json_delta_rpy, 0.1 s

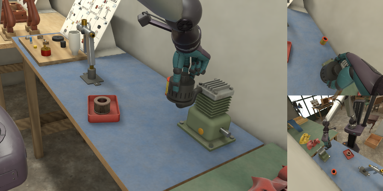R 558 -95 171, -1 0 -100, 93 36 -1, 60, tips 16 9 125, 24 84 125, 7 84 125, -10 42 56, -22 42 51. Camera 11 -554 507, 59 65 -48, 77 -63 8

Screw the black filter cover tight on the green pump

{"arm": {"position": {"x": 0.2, "y": 0.6, "z": 0.4}, "rotation": {"roll": 0.1, "pitch": -0.2, "yaw": -6.2}, "grip": 0.47}}
